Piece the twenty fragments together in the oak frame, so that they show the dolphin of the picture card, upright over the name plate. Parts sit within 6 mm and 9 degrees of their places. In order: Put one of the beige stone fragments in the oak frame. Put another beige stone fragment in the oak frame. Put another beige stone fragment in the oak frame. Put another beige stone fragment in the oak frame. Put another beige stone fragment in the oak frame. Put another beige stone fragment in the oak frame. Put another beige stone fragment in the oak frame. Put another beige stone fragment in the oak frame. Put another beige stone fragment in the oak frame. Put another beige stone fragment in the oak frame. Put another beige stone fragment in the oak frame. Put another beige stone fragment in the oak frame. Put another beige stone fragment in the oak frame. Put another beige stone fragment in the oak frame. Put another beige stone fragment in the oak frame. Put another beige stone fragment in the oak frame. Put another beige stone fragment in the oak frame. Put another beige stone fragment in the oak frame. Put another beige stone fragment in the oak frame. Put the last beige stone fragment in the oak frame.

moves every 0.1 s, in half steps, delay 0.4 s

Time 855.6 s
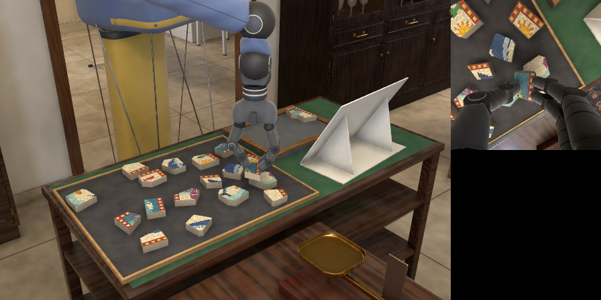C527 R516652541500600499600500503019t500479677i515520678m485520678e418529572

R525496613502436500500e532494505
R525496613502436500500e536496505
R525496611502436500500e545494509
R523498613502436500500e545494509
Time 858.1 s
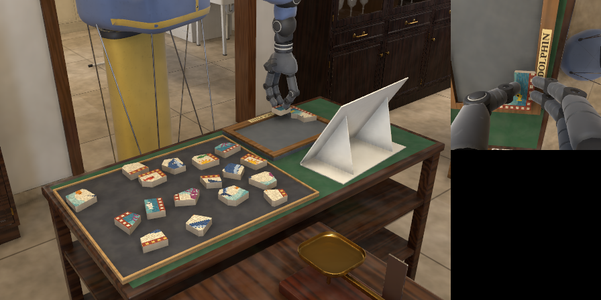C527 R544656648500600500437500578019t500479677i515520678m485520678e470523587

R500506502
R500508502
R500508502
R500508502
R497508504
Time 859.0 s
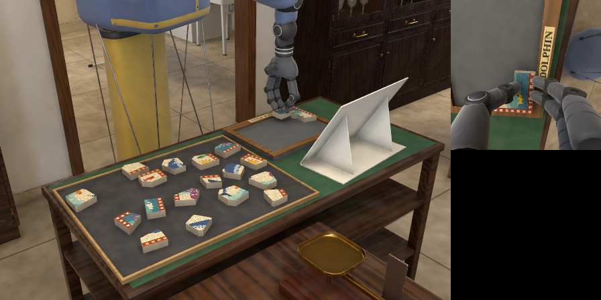C527 R545660648500600500438500578019t500479677i515520678m485520678e470526587

hold
Rt500513495
Rt500509496i500493497m500493497
R500498502t500502499i500499499m500499499
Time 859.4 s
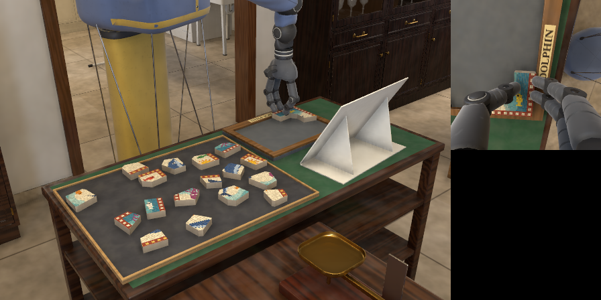C527 R545662648500600500438500578019t500479677i515520678m485520678e471527587

Rt500497500i500503500m500504500
Rt500496500i500504500
Rt500495500m500504500
Rt500497500
Rt500499500
hold
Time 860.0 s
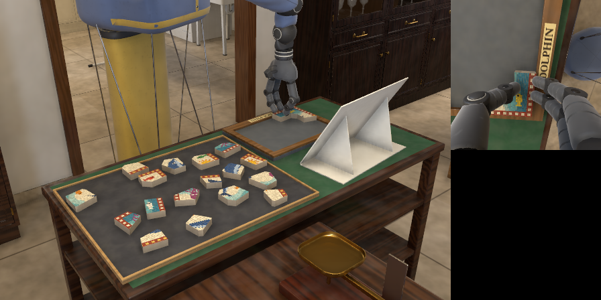C527 R545662648500600500438500578023t500477677i515522678m485522678e471527587

hold
R500486502t500499500i500502500m500502500
R498474498
R496466489500504500500
R491466476500510500500t500496500i500504500m500504500
R487472453500516500500t500489500i500510500m500511500e462478482
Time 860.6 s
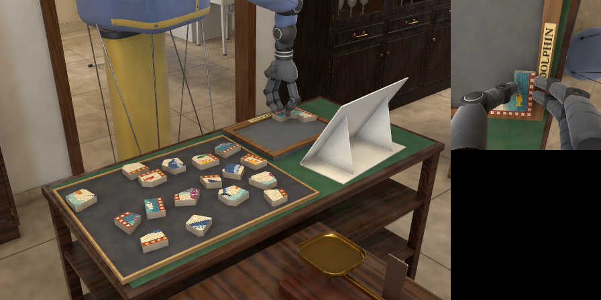C527 R545662649500600500438500578027t500474677i515524678m485524678e471527587

R480478430500522502500i500510500m500510500e445484473
R476486407500530502500e432498469
R470496394500536500500e420508468
R467498386498538500500e420502469
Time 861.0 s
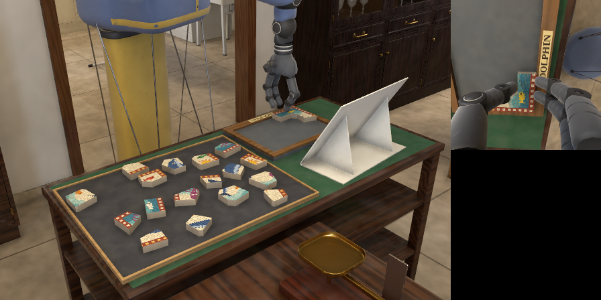C527 R544656644501600500442500581034t500471677i515528678m485527678e465522584

R468496382498538500500
R469496384498538500500
R467500386498538500500
R467496386498538500500e438502484
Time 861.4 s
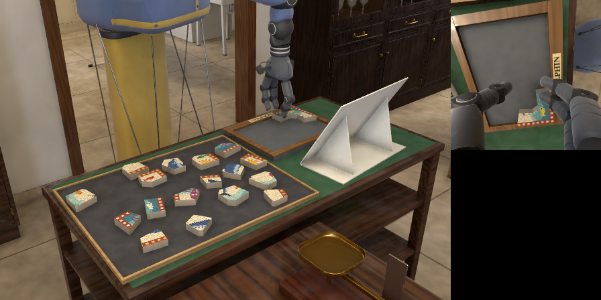C527 R537654623500600501462499593051t500463677i515536678m485536678e448522578

R467496384498538500500
R469496384498538500500
R467498388500538502500
R469496386498538502500e468508495
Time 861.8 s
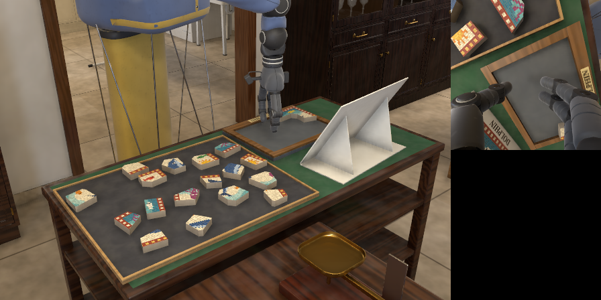C527 R530654597500600500490500600051t500462677i515536678m485536678e433523574

R469498386498536500500e470504495
R469496386498536500500e476508496
R467494386498538500500e482510497
R467496386498538500500e490516498
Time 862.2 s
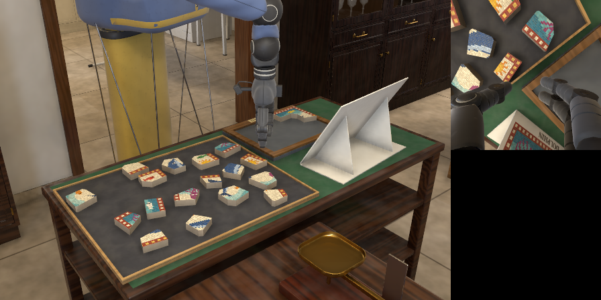C527 R522654572500600501520499598051t500462677i515536678m485536678e422524572

R469494386498538500500e500516500
R473494399496534501500e510510500
R477494413496528501500e516510500
R482492433498522500500
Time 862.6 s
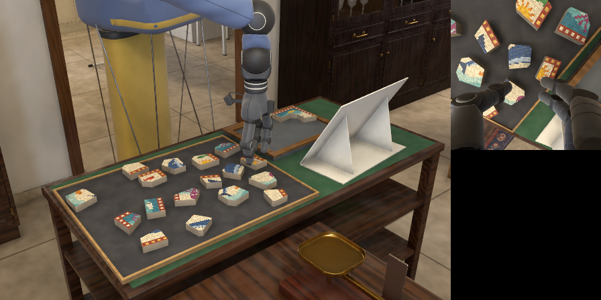C527 R514654546500600501546499589051t500462677i515536678m485536678e417525572

R485492451498516500500
R490492470498512500500
R494494485
R497496493498502502500
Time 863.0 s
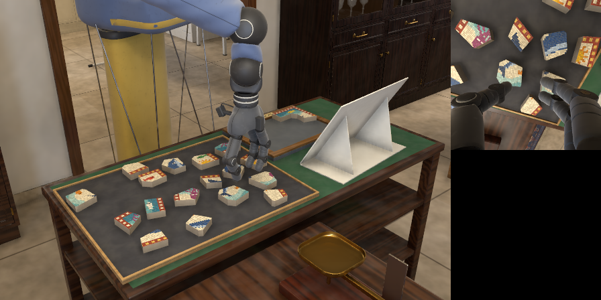C527 R508653524500600501566499575051t500462677i515536678m485536678e418527572

R500496500
hold
hold
R493504509e498522500
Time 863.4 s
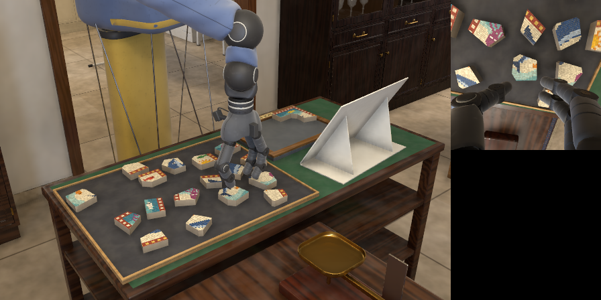C527 R505653518500600501571499570051t500462677i515536678m485536678e419527572

R488514514t500504499i500497499m500497499e492522497
R483520520t500502500i500498500m500498500
R482518524t500504499i500497499m500497499
R480524523t500499500i500501500m500501500
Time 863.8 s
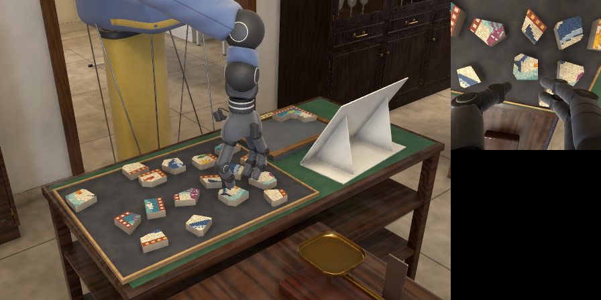C527 R506653518499600500571500570051t500462677i515536678m485536678e418528572

R485524518500502498500t500499500i500500501m500500501
R492520511i500500501m500500501
R497516504500500500500
R500510502
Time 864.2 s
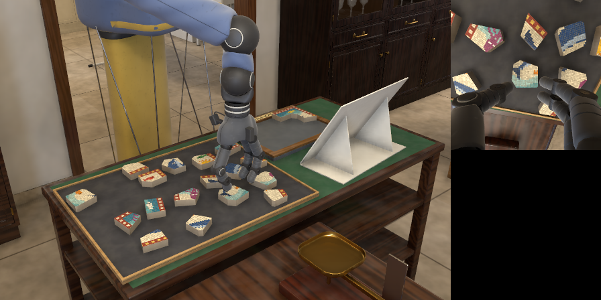C527 R502658522499600500571501570046t500466676i515534678m485534677e414531571

R499506504
hold
hold
Rt500503501i500495500m500495500
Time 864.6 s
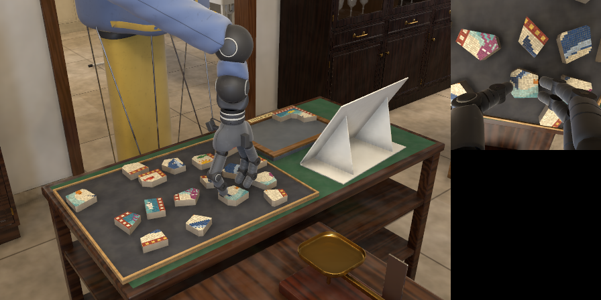C527 R501663523500600500572500569047t500464676i515534678m485534678e413533571

Rt500504501i500494500m500494500
Rt500505500
Rt500506500i500494500m500494500
Rt500506500i500494500m500494500
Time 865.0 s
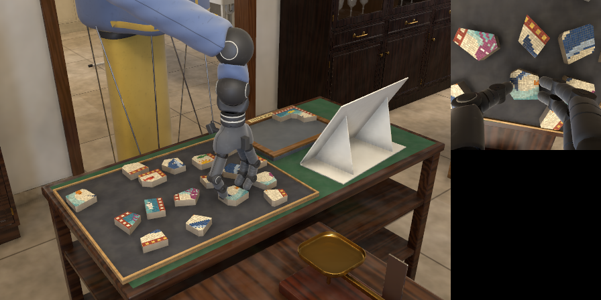C527 R501664523500600500572500569047t500464676i515534678m485534678e413533571

Rt500501500i500494500m500494500
Ri500499499m500493499
R498500502i500499499m500492499
Rt500503499i500498499m500497499
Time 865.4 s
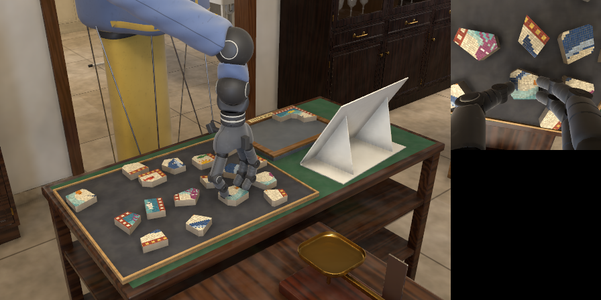C527 R501663523500600500572500570037t500469677i515527678m485530679e413533571

Rt500508498i500494499m500494498
Rt500512497i500491498m500491497
Rt500515496i500489497m500488497
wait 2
R498484502
R499468504500498500500
R504454513500492500500
R509450524498486500500
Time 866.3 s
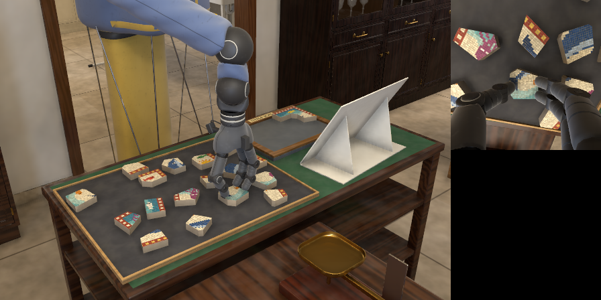C527 R501663523500600500572500570036t500468677i515526678m485529679e413533571

R514454539498474500500
R520468556500462502500e516480502
R530482571502448502500e522480501
R536492582502440500500e522488501
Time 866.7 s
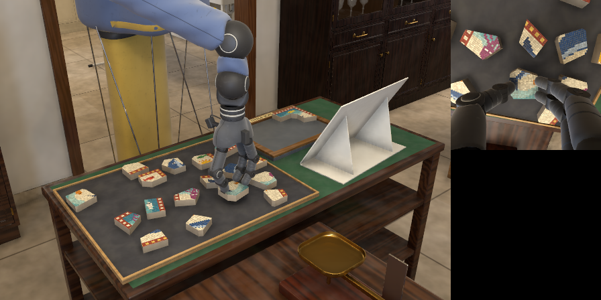C527 R502657524500600500569500572036t500468677i515526679m485529679e411530571

R537496589502436500500e526490502
R535498590500436500500e528492502
R537494589500436500500e532492505
R535494588502436500500e538490506
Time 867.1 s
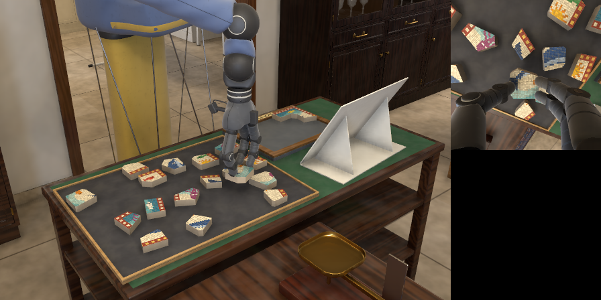C527 R507652537500600500542500591036t500468677i515526679m485529679e412525572

R533496588502436500500
R537492589502436500500
R535498588500436500500
R537498589500436500500e545492507
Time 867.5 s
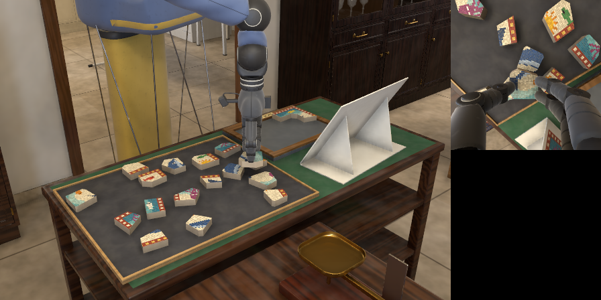C527 R516652556500600499494501600036t500468677i515526679m485529679e418522572

R535496588502436500500e551488510
R537496589502436500500e555486512
R535496588502438500500e554490514
R535494588500436500500e552490514
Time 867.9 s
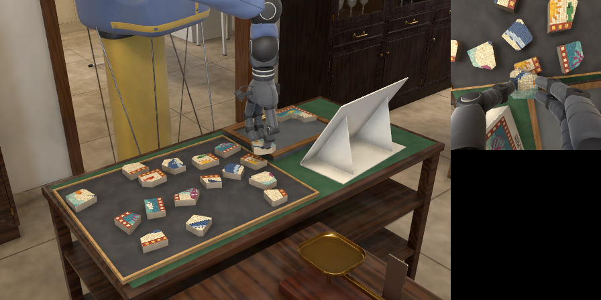C527 R524652574500600499448501585036t500468677i515526679m485529679e428519573

R535496588500436500500e558492517
R537496591502436500500e562492520
R537496589502436500500e561492522
R535496588500436498500e559488523
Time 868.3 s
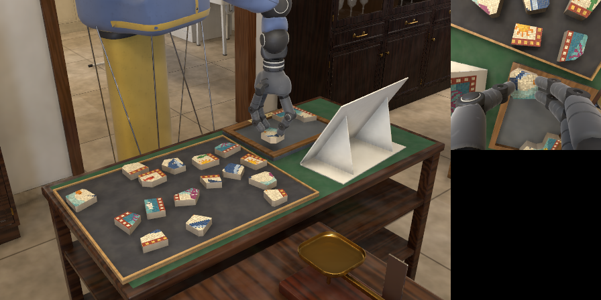C527 R533652593500600500414500551036t500468677i515526679m485529679e440516576

R535498586500436498500
R535502586500438500500
R530506580502444500500
R526508569502452500500
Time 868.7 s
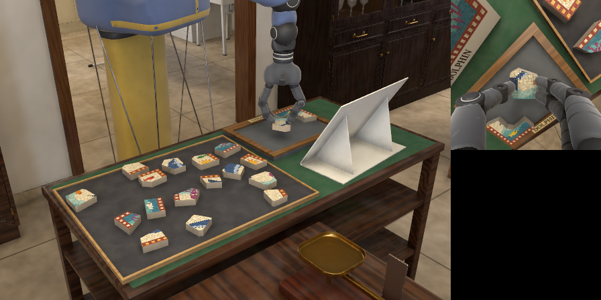C527 R541652612500600500400500504036t500468677i515526679m485529679e454513581

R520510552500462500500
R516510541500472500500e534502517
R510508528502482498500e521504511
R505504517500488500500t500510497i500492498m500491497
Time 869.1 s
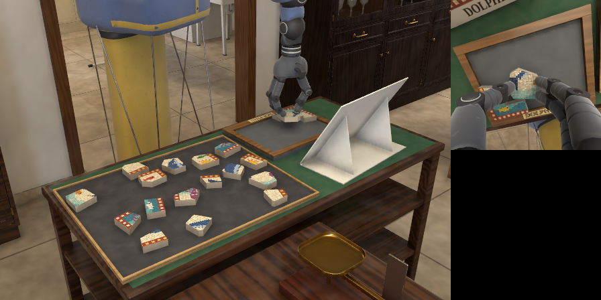C527 R549653629500600500408500460036t500468677i515526679m485529679e468512587

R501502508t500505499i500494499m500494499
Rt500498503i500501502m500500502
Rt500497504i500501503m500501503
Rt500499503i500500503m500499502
